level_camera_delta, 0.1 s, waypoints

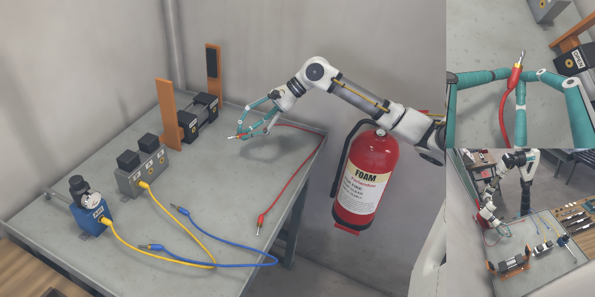R 44 661 849, -73 68 -9, -23 -11 97, 7, tips 0 -21 198, 5 1 200, -2 2 199. Base. Camera 763, -2 65 76, 100 2 0

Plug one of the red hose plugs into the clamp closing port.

R523506602501547500525t500522492i467483482m529482483 B500501500
